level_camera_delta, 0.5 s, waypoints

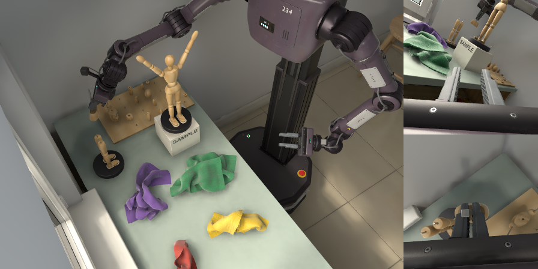R -432 1189 983, -56 83 -6, -1 6 100, 4. L 305 1366 939, -99 -12 5, 9 -43 90, 30. Base. Camera 2207, -1 82 58, 100 2 0

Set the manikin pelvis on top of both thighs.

R522467410505451496497 L500500500 B500500500
